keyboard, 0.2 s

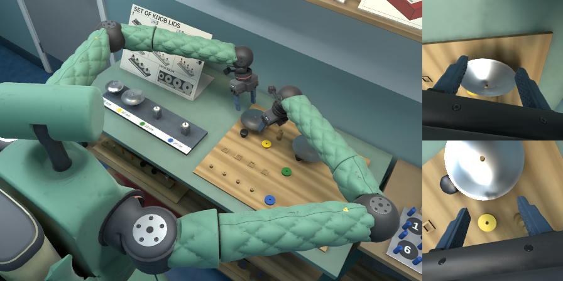R 267 1040 944, -18 95 25, 82 0 58, 70. L 185 1041 1059, 16 96 -24, 82 0 57, 70. Base. Camera 1124, 3 77 64, 100 -4 0

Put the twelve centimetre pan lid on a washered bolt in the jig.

R> a3 f11 w3 L> f10 w1
